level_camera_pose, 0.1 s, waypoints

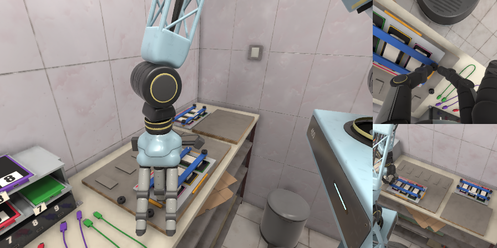R -57 369 378, 1 100 1, -2 1 -100, 10, tips 0 -18 176, 30 123 158, 0 16 178, -30 124 158. Camera 447, 0 43 90, 100 -1 0
R486592345501600501498501400010t500500500i500500500m500500500r500500500

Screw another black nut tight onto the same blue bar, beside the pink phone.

R486592345501600500545500411011t500499501i500501499r500502499
